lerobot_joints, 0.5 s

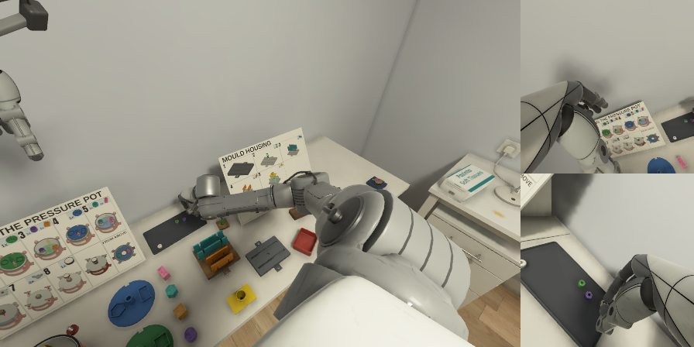R joints 28 47 -51 82 23 -40 50, 695 -362 69, 6 0 -100, 100 5 6, 0, tips 18 41 122, 19 62 124, 7 47 72, -11 45 64. L joints 109 33 -65 85 -105 94 -106, 595 -82 604, 0 0 -100, -100 0 0, 104, tips 9 10 133, 25 -112 135, 6 -113 135, -11 -113 131. Torso joints 896. Base. Camera 110 -68 802, 46 -59 -66, -78 -62 0
{"right_j1.pos": 28.3, "right_j2.pos": 47.4, "right_j3.pos": -50.6, "right_j4.pos": 82.3, "right_j5.pos": 23.5, "right_j6.pos": -40.1, "right_j7.pos": 49.6, "right_grip.pos": 0, "right_thumb_x.pos": 18.1, "right_thumb_y.pos": 41.1, "right_thumb_z.pos": 122.5, "right_index_x.pos": 19.2, "right_index_y.pos": 62.2, "right_index_z.pos": 123.8, "right_middle_x.pos": 6.8, "right_middle_y.pos": 47.3, "right_middle_z.pos": 71.8, "right_ring_x.pos": -10.6, "right_ring_y.pos": 45.3, "right_ring_z.pos": 64.0, "left_j1.pos": 109.0, "left_j2.pos": 32.7, "left_j3.pos": -65.5, "left_j4.pos": 84.7, "left_j5.pos": -104.8, "left_j6.pos": 94.1, "left_j7.pos": -106.2, "left_grip.pos": 100, "left_thumb_x.pos": 8.8, "left_thumb_y.pos": 9.9, "left_thumb_z.pos": 133.1, "left_index_x.pos": 24.9, "left_index_y.pos": -112.4, "left_index_z.pos": 134.9, "left_middle_x.pos": 6.5, "left_middle_y.pos": -112.6, "left_middle_z.pos": 135.3, "left_ring_x.pos": -11.4, "left_ring_y.pos": -113.3, "left_ring_z.pos": 131.3, "t1.pos": 896.2, "forward.pos": 0.0, "left.pos": 0.0, "turn_left.pos": 0.0}

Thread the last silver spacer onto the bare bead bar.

{"right_j1.pos": 12.0, "right_j2.pos": 57.7, "right_j3.pos": -41.5, "right_j4.pos": 107.4, "right_j5.pos": 14.2, "right_j6.pos": -53.5, "right_j7.pos": 63.9, "right_grip.pos": 0, "right_thumb_x.pos": 19.1, "right_thumb_y.pos": 50.6, "right_thumb_z.pos": 118.5, "right_index_x.pos": 20.7, "right_index_y.pos": 52.2, "right_index_z.pos": 119.3, "right_middle_x.pos": 6.8, "right_middle_y.pos": 48.2, "right_middle_z.pos": 68.9, "right_ring_x.pos": -11.1, "right_ring_y.pos": 46.1, "right_ring_z.pos": 61.3, "left_j1.pos": 108.9, "left_j2.pos": 32.7, "left_j3.pos": -65.5, "left_j4.pos": 84.6, "left_j5.pos": -104.9, "left_j6.pos": 94.0, "left_j7.pos": -106.3, "left_grip.pos": 100, "left_thumb_x.pos": 8.8, "left_thumb_y.pos": 9.9, "left_thumb_z.pos": 133.1, "left_index_x.pos": 24.9, "left_index_y.pos": -112.4, "left_index_z.pos": 134.9, "left_middle_x.pos": 6.5, "left_middle_y.pos": -112.6, "left_middle_z.pos": 135.3, "left_ring_x.pos": -11.4, "left_ring_y.pos": -113.3, "left_ring_z.pos": 131.3, "t1.pos": 896.4, "forward.pos": 0.1, "left.pos": 0.0, "turn_left.pos": 0.0}
